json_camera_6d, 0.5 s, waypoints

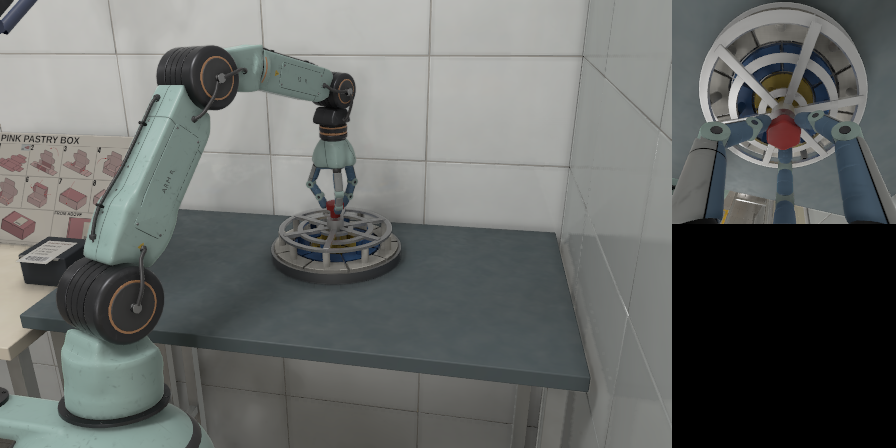R -2 -44 1382, 2 93 38, 93 11 -34, 33, tips 0 -25 145, 22 9 146, -21 14 146. Base. Camera 600, -2 -93 -37
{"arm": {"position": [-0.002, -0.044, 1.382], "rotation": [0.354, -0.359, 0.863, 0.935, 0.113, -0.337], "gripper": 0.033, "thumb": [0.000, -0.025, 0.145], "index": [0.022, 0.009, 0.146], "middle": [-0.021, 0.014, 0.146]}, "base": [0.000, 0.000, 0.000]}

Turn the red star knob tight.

{"arm": {"position": [-0.003, -0.044, 1.382], "rotation": [0.988, -0.075, 0.132, 0.150, 0.372, -0.916], "gripper": 0.018, "thumb": [0.000, -0.018, 0.143], "index": [0.006, 0.006, 0.139], "middle": [-0.008, 0.003, 0.140]}, "base": [0.000, 0.000, 0.000]}
